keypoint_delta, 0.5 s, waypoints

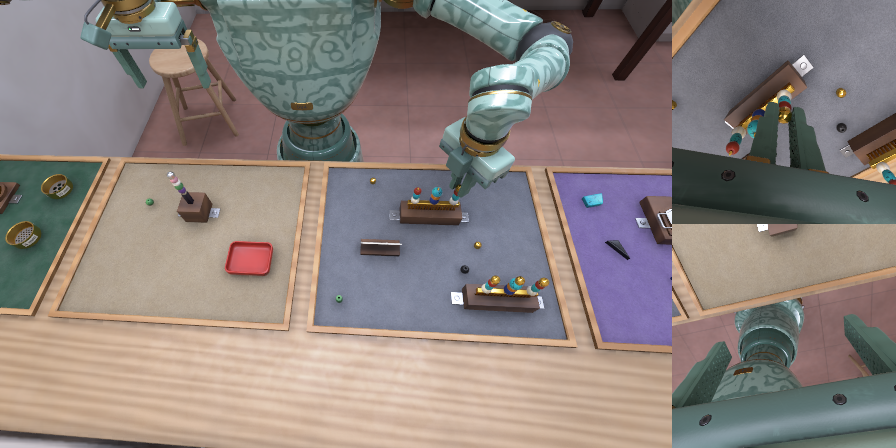R -311 399 528, 0 100 0, -100 0 6, 110. L 206 543 381, 1 100 1, 54 0 -84, 12. Base. Camera 657, -4 87 49, 100 5 0

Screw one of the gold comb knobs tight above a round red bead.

R500500500 L500501500508499488491499513 B500500500
